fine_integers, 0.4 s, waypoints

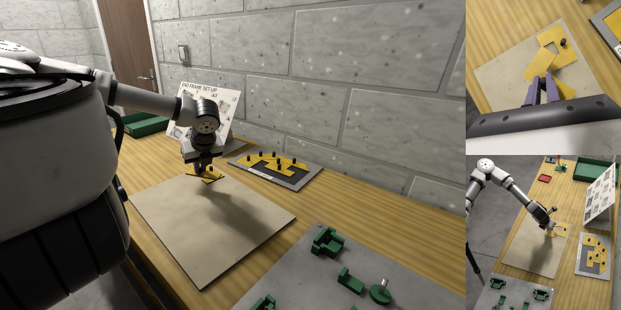R 628 339 93, 16 44 -88, 94 -35 -1, 12. Base. Camera 251 -205 472, 61 64 -46, 71 -70 -3
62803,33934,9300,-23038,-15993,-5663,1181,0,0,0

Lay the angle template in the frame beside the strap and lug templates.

77202,30181,9300,-25191,-13232,-6312,0,-2,-2,0
